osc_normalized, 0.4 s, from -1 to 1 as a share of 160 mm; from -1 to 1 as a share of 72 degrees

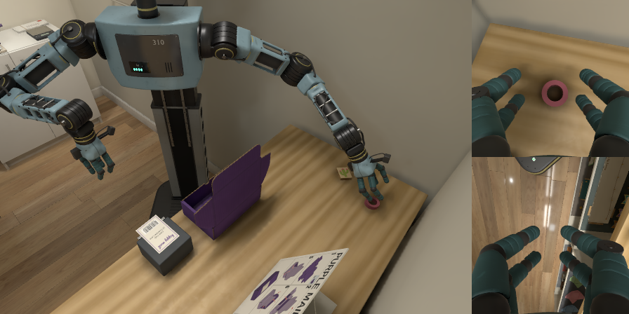R 375 -155 161, 0 0 -100, 57 82 0, 23, tips 18 -20 131, 19 20 131, -19 20 131, -19 -20 131. L 361 762 75, 34 58 -74, 86 -50 0, 68, tips 19 42 131, 19 -42 131, -19 -42 131, -19 42 131. Base. Camera 1015 298 865, -71 -2 -70, -3 100 0

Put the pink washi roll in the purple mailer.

[0.000, 0.000, 0.000, 0.000, 0.000, 0.000, 0.58, 0.000, 0.000, 0.000, 0.000, 0.000, 0.000, 0.000, 0.000, 0.000, 0.000, 0.000, 0.000, 0.065, 0.040, -0.123, 0.000, 0.000, 0.000, -0.22, 0.000, 0.000, 0.000, 0.000, 0.000, 0.000, 0.000, 0.000, 0.000, 0.000, 0.000, 0.000, 0.000, 0.000, 0.000]
